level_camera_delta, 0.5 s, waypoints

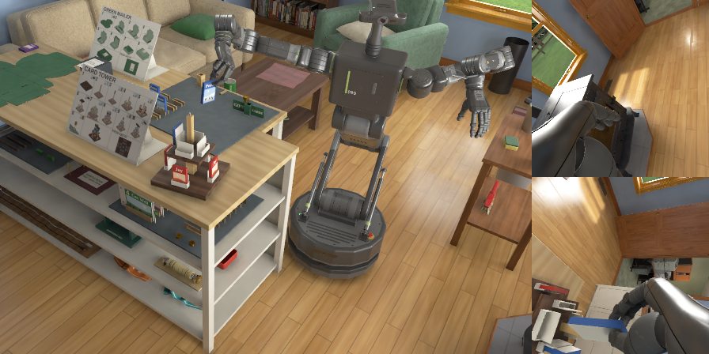R -134 808 1623, -52 76 -38, 64 5 -77, 7, tips 14 35 125, 24 57 126, 6 58 125, -10 43 56, -22 42 51. L 806 890 1553, 0 100 0, -15 0 99, 96, tips 15 12 123, 21 -106 124, 4 -106 125, -13 -107 122, -28 -104 102. Base. Camera 1183, 4 60 80, 100 -7 0

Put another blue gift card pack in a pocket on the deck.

R494519430499456504493t502513496i498492497m499495498r500499500l501499501 L500500500500500500500 B500500500
